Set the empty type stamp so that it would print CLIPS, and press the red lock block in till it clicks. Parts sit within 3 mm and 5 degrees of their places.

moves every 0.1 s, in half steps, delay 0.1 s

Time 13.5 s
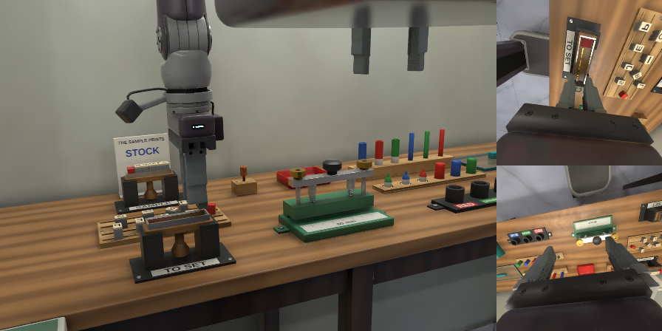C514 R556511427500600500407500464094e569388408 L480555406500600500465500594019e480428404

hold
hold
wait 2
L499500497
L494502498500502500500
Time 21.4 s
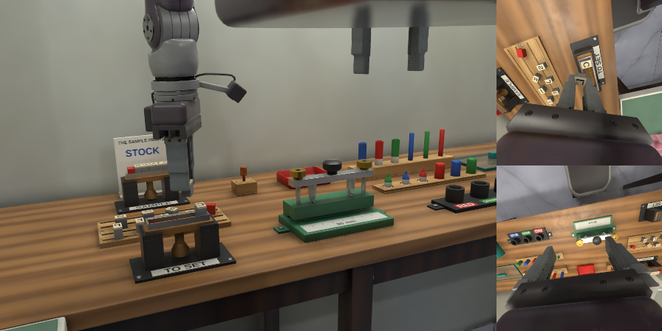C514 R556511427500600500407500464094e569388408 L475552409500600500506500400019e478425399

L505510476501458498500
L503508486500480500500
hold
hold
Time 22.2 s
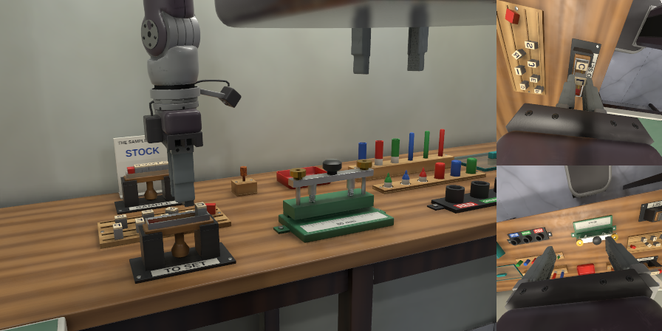C514 R556511427500600500407500464094e569388408 L476554405500600500534500406019e479427396

L501498498
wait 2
L503500499
L504502500501498503500
L504512500
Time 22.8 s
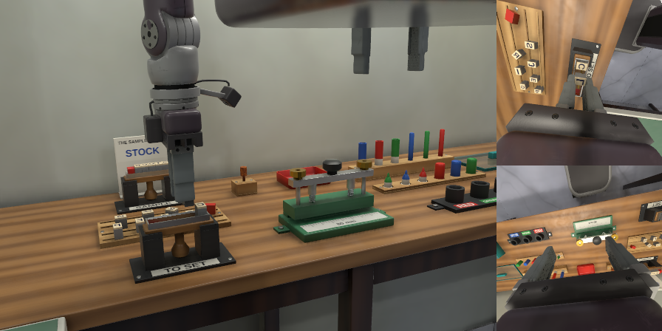C514 R556511427500600500407500464094e569388408 L476554405500600500534500406019e479427396

L503520499500500500500
L503520499
L501514498
L503510499
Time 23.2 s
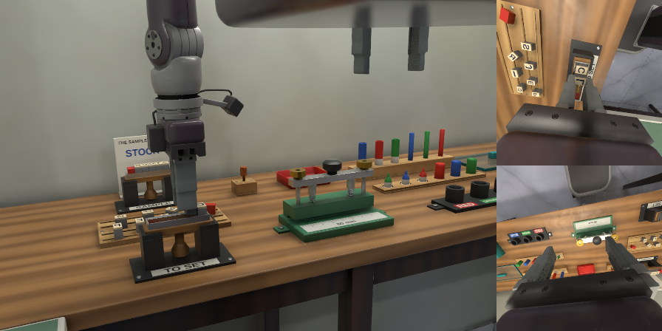C514 R556511427500600500407500464094e569388408 L476558405500600500535500406019e479432397

L504506501
L503506499
L501506498
hold
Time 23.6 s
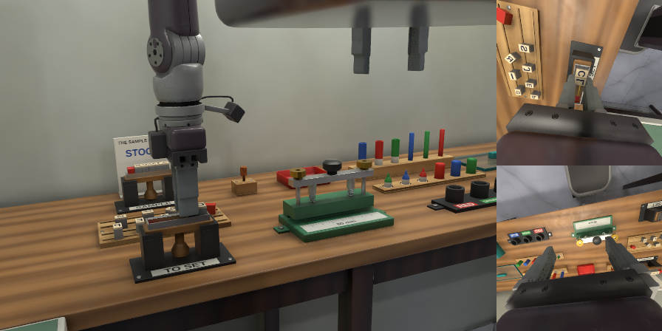C514 R556511427500600500407500464094e569388408 L477560406500600500535500406019e480433397

hold
L501498498
hold
hold
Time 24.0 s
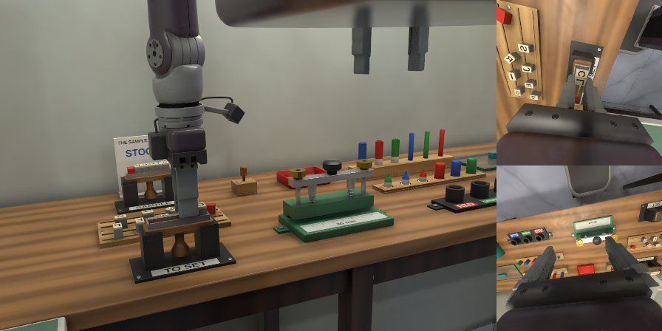C514 R556511427500600500407500464094e569388408 L477560406500600500535500406019e480433397

hold
L501498498500500500525
hold
hold
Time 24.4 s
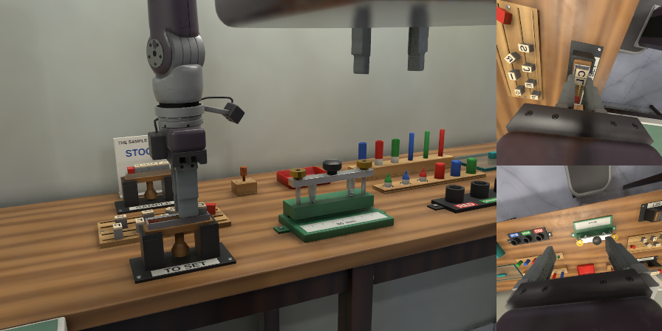C514 R556511427500600500407500464094e569388408 L477560406500600500535500406044e480433397

hold
hold
L495486507
L490470515500504500500
L483470523500520500500
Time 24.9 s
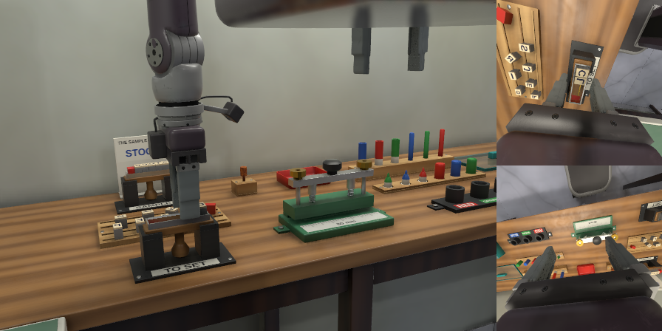C514 R556511427500600500407500464094e569388408 L476558407500600500534500406044e478430399

L478482530500538500500
Re501500498 L477490534500548500500e476492536
L474494535500554500500
L469500544502564501500
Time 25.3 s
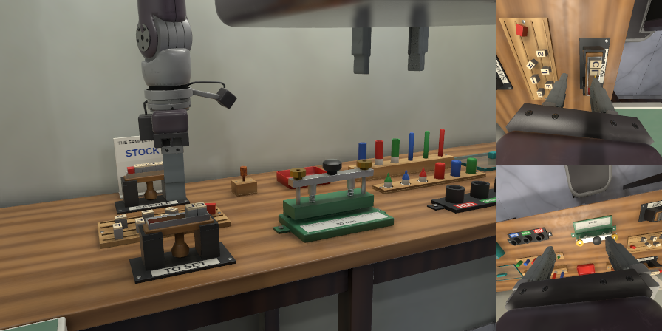C514 R556511427500600500407500464094e569388408 L471554414501600500505500400044e473428405

L461504552501570503500
L457510557501580503500
L455518562499588502500
L456528560499592502500
